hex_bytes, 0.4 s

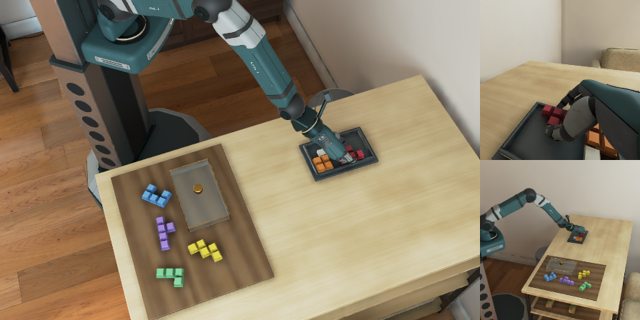R 288 1337 824, 61 76 22, 33 0 -94, 24, tips 15 19 124, 15 72 126, 7 44 69. Base. Camera 1372, -2 86 51, 100 2 0

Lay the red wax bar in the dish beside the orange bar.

7E381A829800800800E73800800800800800800800800800800800800
